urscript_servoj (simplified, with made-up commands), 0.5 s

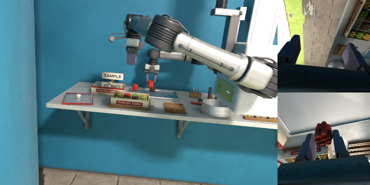R joints 68 88 -67 108 89 -91 111, 401 -526 122, -1 0 -100, -100 1 1, 39. L joints 109 4 -89 77 108 -96 74, 513 -71 286, 0 0 -100, 0 -100 0, 94. Torso joints 279. Base. Camera 443 997 407, 2 -97 -24, -100 -4 8
right: servoj([1.1839, 1.5306, -1.1755, 1.8803, 1.5583, -1.5893, 1.9317])
right: rq_move(151)
left: servoj([1.8944, 0.0754, -1.5592, 1.3518, 1.8792, -1.6741, 1.2947])
left: rq_move(0)
set_torso([0.279])
set_base([0.000, 0.000, 0.0000])

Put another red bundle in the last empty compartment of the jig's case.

right: servoj([1.3412, 1.2912, -1.3052, 1.9811, 1.5334, -1.6415, 2.2655])
right: rq_move(158)
left: servoj([1.8956, 0.0748, -1.5584, 1.3501, 1.8801, -1.6749, 1.2940])
set_torso([0.278])
